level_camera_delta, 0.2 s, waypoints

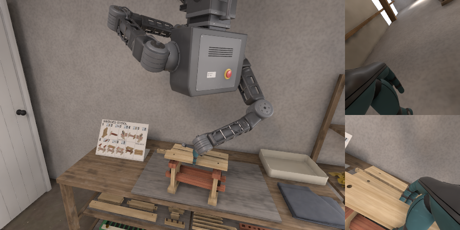R 151 558 842, -9 97 21, 31 -17 94, 53, tips 15 13 124, 24 81 125, 7 81 125, -10 43 56. L 160 -145 1331, 22 0 97, -86 47 20, 22, tips 16 -21 124, 15 -72 125, 7 -43 74, -10 -40 66. Base. Camera 842, 1 34 94, 100 -4 0

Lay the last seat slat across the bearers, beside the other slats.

R499515498500500500485t501519497i498490499m499489498r500500500 L500500500 B500500500
